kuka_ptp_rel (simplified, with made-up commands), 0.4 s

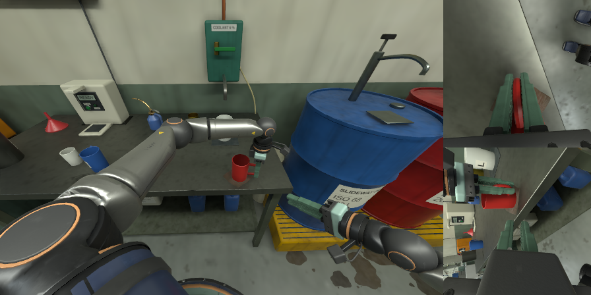R joints 77 46 -97 113 -103 17 -97, 447 14 971, 30 83 -47, -9 -47 -88, 10. L joints 84 28 -91 71 -93 84 -28, 538 170 908, 0 -2 -100, -95 -32 1, 10. Torso joints 366. Camera 110 49 1397, 63 45 -64, 58 -82 0

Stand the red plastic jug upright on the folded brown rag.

L: PTP_REL {A1 -0.02, A2 -0.10, A3 -0.09, A4 -0.05, A5 -0.10, A6 0.01, A7 0.09}
L: GRIP(22.2)
